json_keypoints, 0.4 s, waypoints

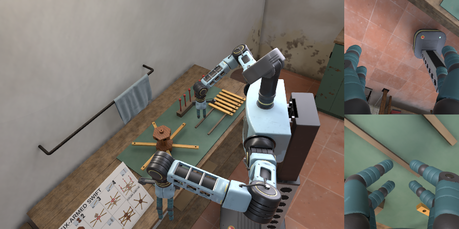R 368 -354 92, 0 0 -100, -16 99 0, 23, tips 19 -20 131, 19 19 131, -19 20 131, -19 -19 131. L 390 418 482, 0 0 -100, 0 -100 0, 112, tips 19 66 131, 19 -66 131, -19 -66 131, -19 66 131. Base. Camera 199 839 1404, 20 -65 -73, -98 -17 -11
{"right": {"points": [368.1, -354.8, 212.1, 371.8, -375.4, 92.0, 365.1, -333.2, 92.1], "thumb": [19.0, -19.6, 131.3], "index": [18.6, 19.2, 131.0], "middle": [-18.6, 19.6, 130.8], "ring": [-18.6, -19.0, 131.1]}, "left": {"points": [390.2, 418.5, 602.4, 390.2, 352.6, 482.4, 390.0, 484.3, 482.3], "thumb": [18.6, 66.1, 131.1], "index": [18.6, -66.1, 131.0], "middle": [-18.6, -66.1, 131.0], "ring": [-18.6, 66.1, 131.0]}, "base": [0.0, 0.0, 0.000]}

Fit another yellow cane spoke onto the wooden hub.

{"right": {"points": [288.3, -432.6, 197.2, 280.8, -452.5, 77.1, 295.4, -411.9, 77.2], "thumb": [19.0, -19.8, 131.4], "index": [18.6, 19.6, 131.1], "middle": [-18.6, 19.1, 130.9], "ring": [-18.6, -19.4, 131.2]}, "left": {"points": [390.1, 418.5, 602.4, 390.3, 352.7, 482.4, 390.0, 484.4, 482.4]}}
